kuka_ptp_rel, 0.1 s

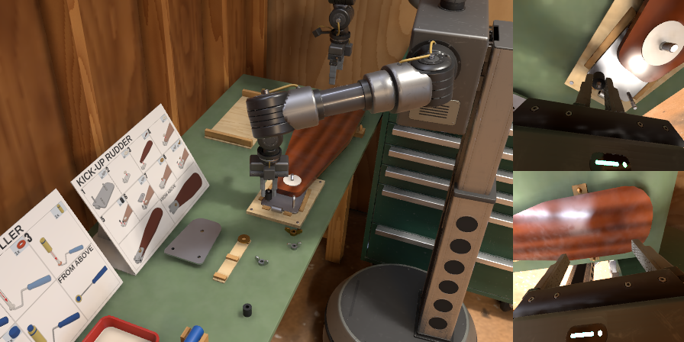R joints 101 48 -110 137 -77 -3 -2, 378 -297 203, 0 0 -100, -2 -100 0, 110. L joints 82 31 -114 104 -64 -13 -92, 462 231 52, 0 0 -100, -96 -29 0, 21. Torso joints 834. Base. Camera 90 1534 1124, 24 -77 -59, -95 -30 0

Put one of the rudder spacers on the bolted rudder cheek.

L: PTP_REL {A1 -0.35, A2 -0.06, A3 -0.07, A4 -0.41, A5 0.28, A6 -0.15, A7 -0.35}
L: GRIP(0.3)
